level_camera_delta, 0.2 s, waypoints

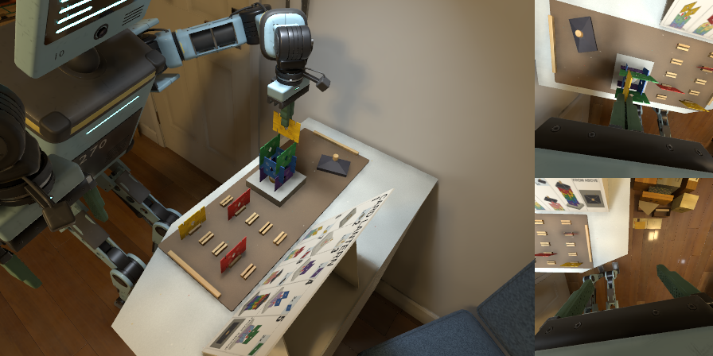R -273 415 264, 0 100 0, -43 0 -90, 110. L 63 530 721, 0 100 -1, -64 0 -77, 1. Base. Camera 757, 2 72 69, 100 -3 0

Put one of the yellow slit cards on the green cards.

R500500500 L500500500500500500499
